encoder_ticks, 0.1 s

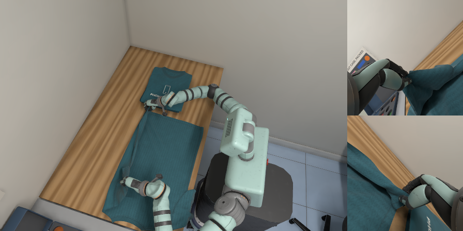R joints 60 60 -33 104 59 -81 73, 659 -253 849, 24 0 -97, 97 0 24, 0, tips 14 36 102, 18 49 105, 3 48 105. L joints 64 79 -40 130 50 -82 98, 591 237 936, 50 -1 -87, -87 0 -50, 0, tips 17 -40 102, 18 -51 107, 4 -42 104. Torso joints 129. Base. Camera 326 529 2061, 12 -54 -83, -96 -29 5
2730,2733,1667,3229,2722,1127,2876,0,14,36,102,18,49,105,3,48,105,2772,2943,1595,3526,2621,1112,3165,0,17,-40,102,18,-51,107,4,-42,104,129,0,0,2048

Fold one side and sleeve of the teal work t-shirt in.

2705,2738,1671,3253,2688,1143,2889,0,18,63,86,16,26,93,4,38,99,2729,2959,1593,3573,2602,1098,3202,0,18,-67,85,16,-22,92,4,-35,99,129,0,0,2048
